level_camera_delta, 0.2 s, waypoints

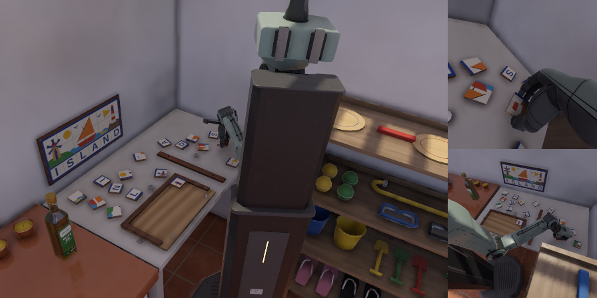R 84 1074 1544, 1 100 0, 18 -1 98, 51, tips 20 19 148, 31 90 150, 8 90 150, -13 50 69. Base. Camera 1145, 5 59 81, 100 -8 0

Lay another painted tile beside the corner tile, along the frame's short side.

R478493457499505501485t501513498i499495500m500493499r500502499 B500500500
